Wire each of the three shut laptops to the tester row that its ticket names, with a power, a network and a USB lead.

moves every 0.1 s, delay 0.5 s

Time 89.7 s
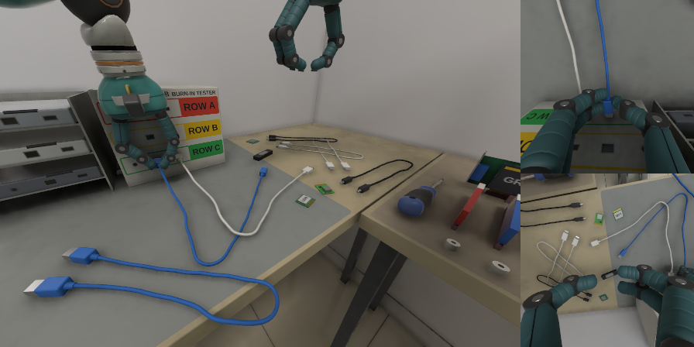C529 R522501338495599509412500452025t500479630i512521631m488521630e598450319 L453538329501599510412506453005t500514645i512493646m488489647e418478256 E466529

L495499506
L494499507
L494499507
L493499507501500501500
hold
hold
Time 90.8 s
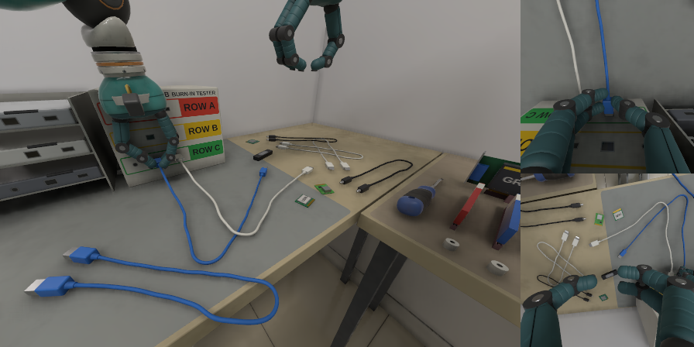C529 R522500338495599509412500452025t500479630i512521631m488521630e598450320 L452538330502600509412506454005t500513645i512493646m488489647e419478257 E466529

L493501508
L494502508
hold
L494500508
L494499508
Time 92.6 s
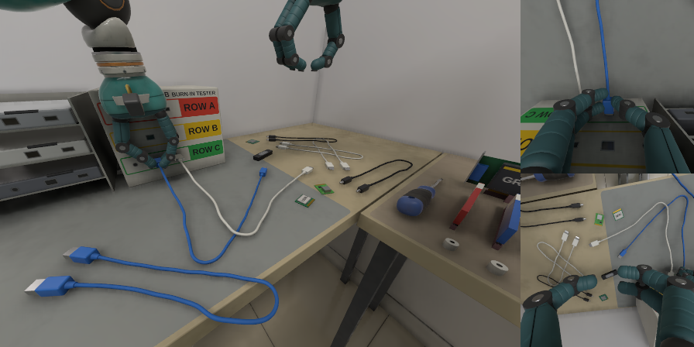C528 R522500338495599509412500452025t500479630i512521631m488521630e598450320 L452538330502600509412506454005t500513645i512493646m488490647e420478257 E466529

Lt500467480i500526485m500527485
Lt500476486i500518490m500519490
Lt500493496i500501497m500504497
Lt500506500i500489500m500493500
Lt500507501i500487500m500491500
Lt500508501i500487501m500491500
Lt500505501i500493501m500495500
Lt500501500i500498500
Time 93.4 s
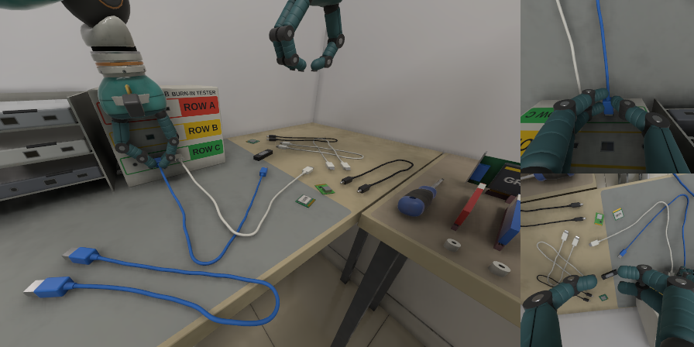C529 R522501338495599509412500452025t500479630i512521631m488521630e598450319 L452538329502599510412506453005t500513645i512493646m488489647e419478256 E466529

Lm500501500
Li500501500m500501500
hold
hold
L500497500500502500500e499494500
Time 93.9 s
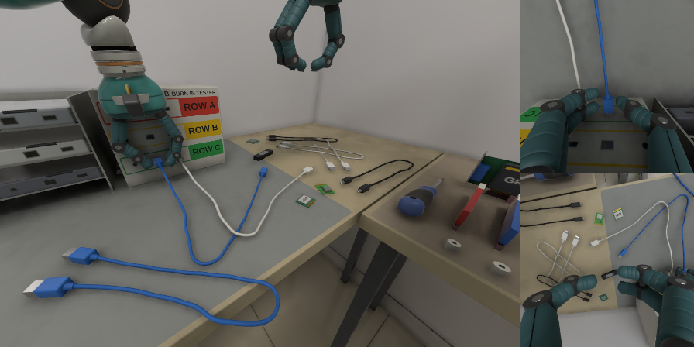C529 R522501338495599509412500452025t500479630i512521631m488521630e598450319 L452538330501599510412506453024t500521646i512480647m488480646e419478256 E466529

L500494499500504501500
L500492499501504502500
L500493498501504502500
hold
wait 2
L500504501
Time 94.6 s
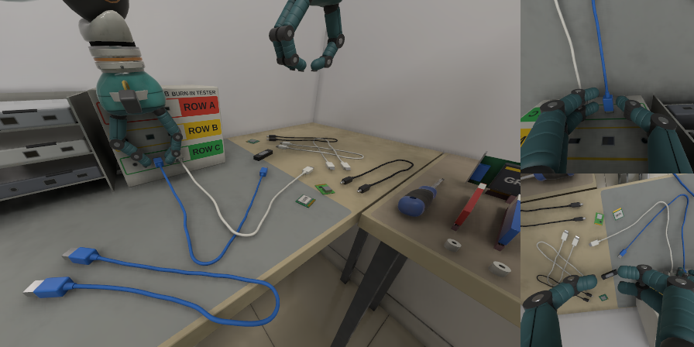C529 R522501338495599509412500452025t500479630i512521631m488521630e598450319 L452536329500599511410505457023t500521645i512480647m488481646e418476256 E466529

L501507501499500499500
L501509500
L501509500
L500506500
hold
Lm500498501
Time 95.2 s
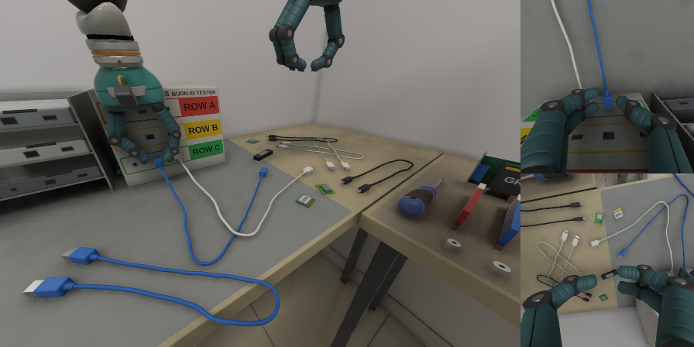C529 R522501338495599509412500452025t500479630i512521631m488521630e598450319 L452536329499599511409504459023t500521645i512480647m488481646e418475256 E466529

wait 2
Lt500495500i500505500m500503501
Lm500504500
Lt500495500i500505500m500504500
Lt500495500i500505500m500505500
Lt500495500i500505500m500505500
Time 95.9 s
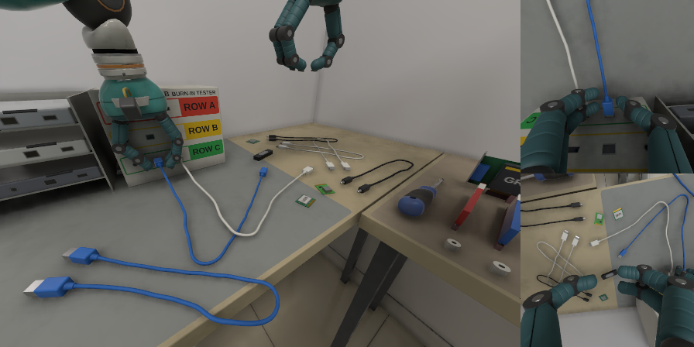C529 R522501338495599509412500452025t500479630i512521631m488521630e598450319 L452539329500599510409505459023t500521645i512480647m488482646e419477256 E466529

Lt500501500i500505500m500505500
Lt500501500i500505500m500501500
Li500506499m500500499
Li500506499
Li500506499
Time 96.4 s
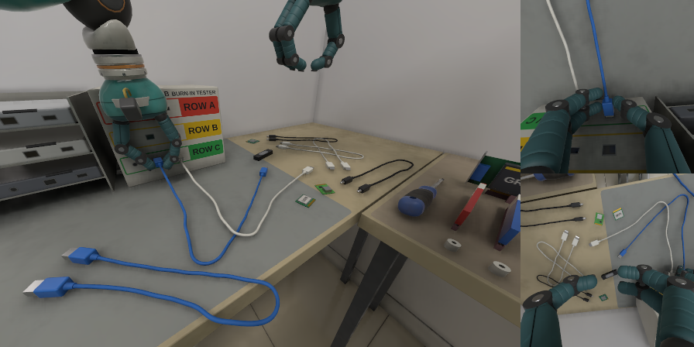C529 R522501338495599509412500452025t500479630i512521631m488521630e598450319 L452539329500599510409505459012t500515646i512486647m488486647e419477256 E466529

Li500506499
Li500504499
Lt500487495i500509496m500507498
Lt500477489i500517491m500515493
Lt500469483i500524487m500521490
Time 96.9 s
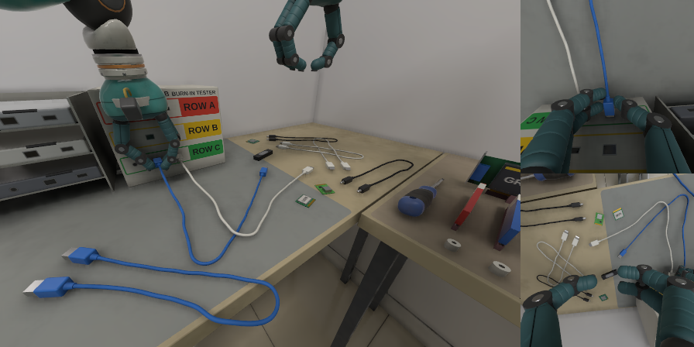C529 R522501338495599509412500452025t500479630i512521631m488521630e598450319 L453539329500599510409505459011t500517646i512491647m488488646e419477256 E466529

Lt500468480i500526485m500523488
Lt500466478i500528483m500525487
Lt500464476i500530482m500527485
hold
hold
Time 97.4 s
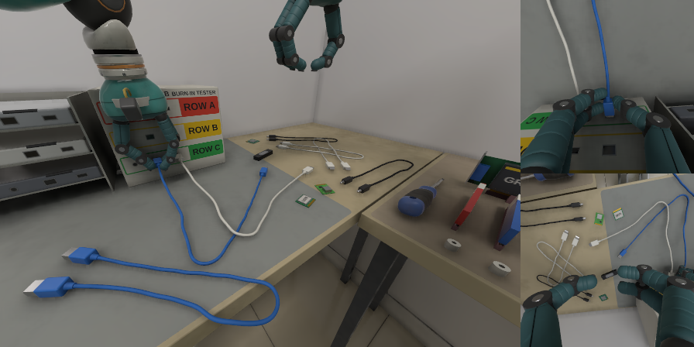C529 R522501338495599509412500452025t500479630i512521631m488521630e598450319 L452539329500599510409504459007t500515645i512492647m488490645e419477256 E466529

L499499502
L498499504
L497499505
L496499506
L495499507
L494499508
hold
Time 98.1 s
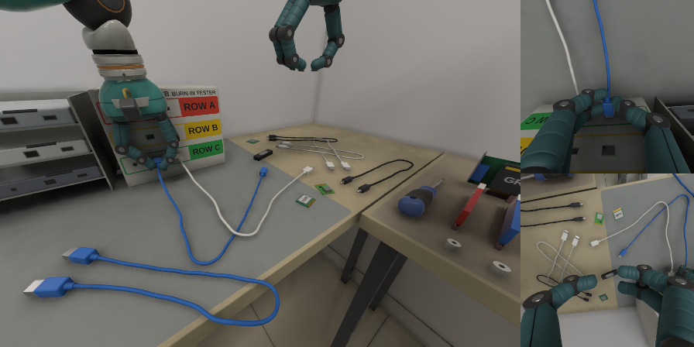C529 R522501338495599509412500452025t500479630i512521631m488521630e598450319 L452539329500599510409505459005t500513645i512493647m488490645e419477256 E466529

hold
L495499506
hold
hold
L494498506
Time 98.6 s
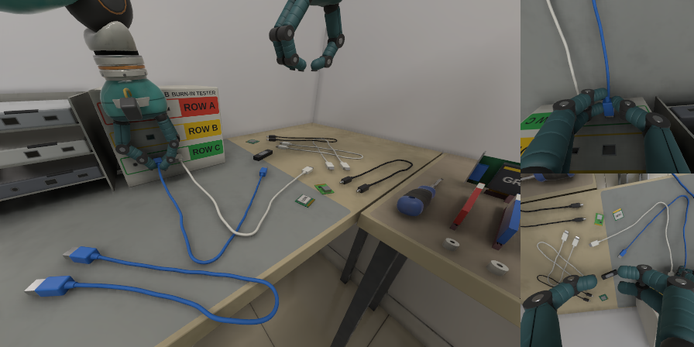C529 R522500338495599509412500452025t500479630i512521631m488521630e598450320 L452539330501600509409505459005t500513645i512492647m488490645e420478257 E466529

L494497507
L494498506
L494499506
L494500507
L495500507
L495501507
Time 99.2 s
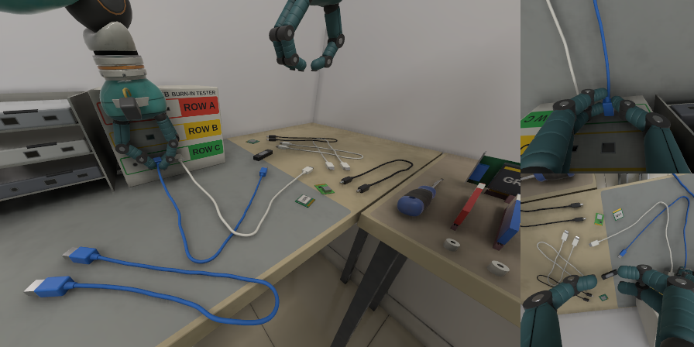C529 R522500338495599509412500452025t500479630i512521631m488521630e598450319 L452539330501600509409505459005t500513645i512492647m488490645e420477257 E466529

hold
L495500507
L495499507
hold
hold
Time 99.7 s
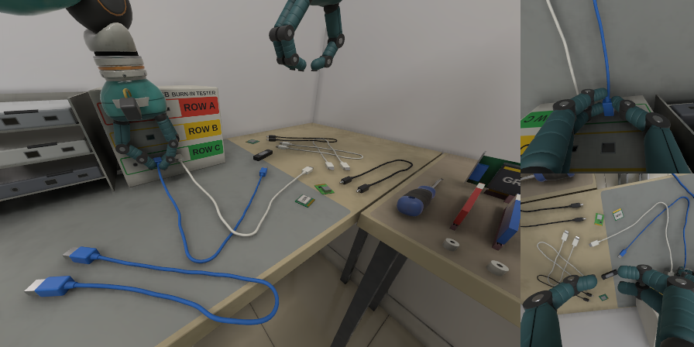C528 R522500338495599509412500452025t500479630i512521631m488521630e598450320 L452540331501600509409505459005t500513645i512492647m488490645e420478257 E466529

hold
L497499504t500468480i500527485m500524488
L499499502t500482491i500512493m500511495
L499499502t500500499i500495499m500497500
L499499502t500507501i500489500m500491501
Lt500507501i500488500m500491501
L500498501t500507501m500492501
L501495499t500503500i500496500m500497500
L501489497t500501500m500498501
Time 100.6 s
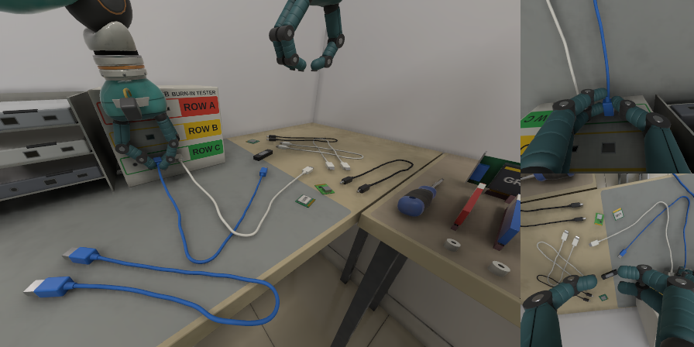C529 R522501338495599509412500452025t500479630i512521631m488521630e598450319 L452539330500600510409504459006t500514645i512491647m488489645e420478257 E466529

L502485496t500499500i500501500
L503481495
L506473492m500501500
L508463489
L510457485e492475496
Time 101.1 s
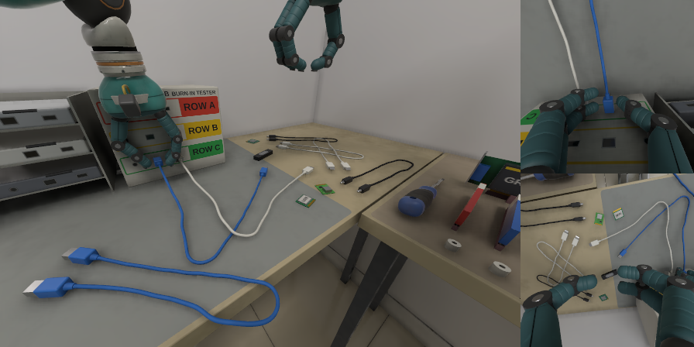C529 R522501338495599509412500452025t500479630i512521631m488521630e598450319 L452538330500599510409504459024t500522645i512480647m488480646e419477257 E466529

L508457480e490474493
L500464473
L490472465
L483480458499499500500
L480482456
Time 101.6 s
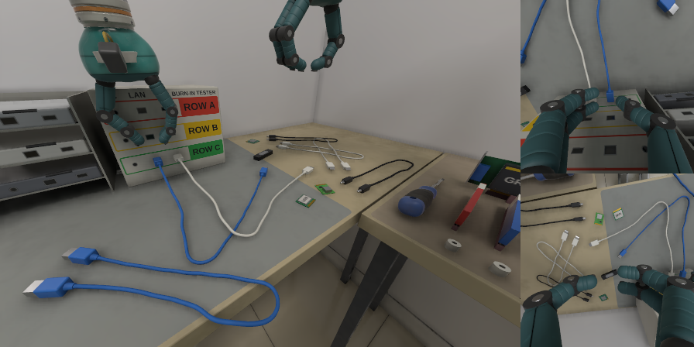C529 R522501338495599509412500452025t500479630i512521631m488521630e598450319 L455523326500599511409505459023t500521646i512480647m488480647e417471255 E466529

L479483455498499501500
L480484455
L480483455499499501500e475489466
L479483454499499501500e476487462
L479483455e479488461
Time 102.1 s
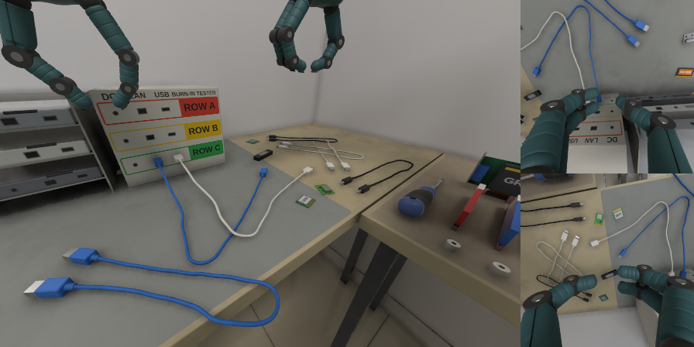C529 R522501338495599509412500452025t500479630i512521631m488521630e598450319 L451507308499599511409504459023t500521646i512480647m488481647e405461247 E466529

L480484457498499501500
L484489466
L489491477
L494495488
hold
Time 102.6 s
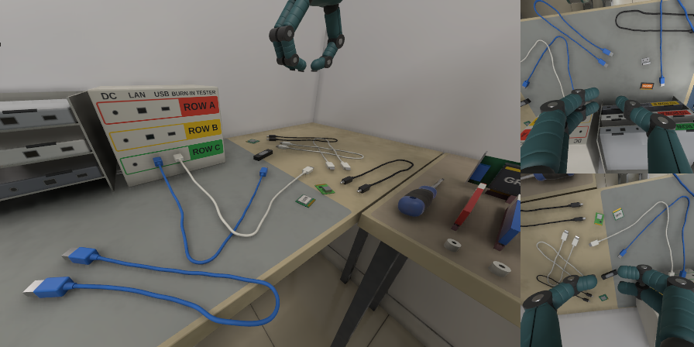C529 R522501338495599509412500452025t500479630i512521631m488521630e598450319 L439498284497599510410502457023t500521646i512480647m488481647e391456228 E466529

L500500500
hold
E498499
E485489
E465474
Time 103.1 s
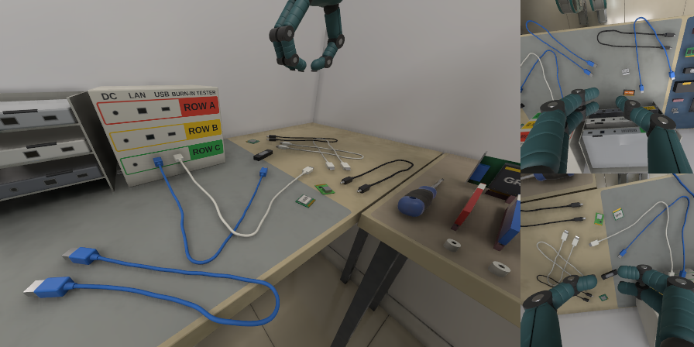C529 R522501338495599509412500452025t500479630i512521631m488521630e598450319 L433493270496600509410500457023t500521646i512480647m488481647e384453213 E466529

E452464
E458469
hold
hold
hold
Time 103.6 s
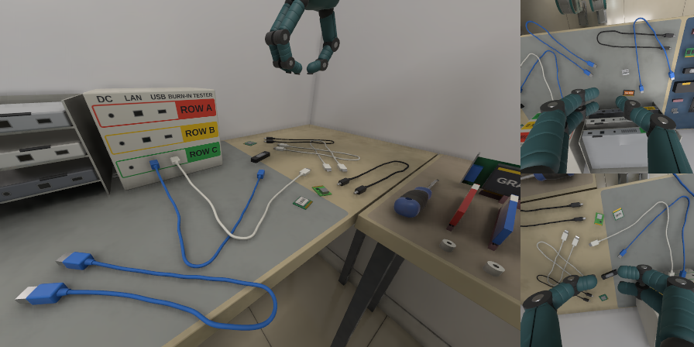C527 R518501338495599509414500449025t500479630i512521631m488521630e595450322 L432493268496600508411500454023t500521646i512480647m488481647e385453210 E464527

hold
hold
hold
hold
E512502
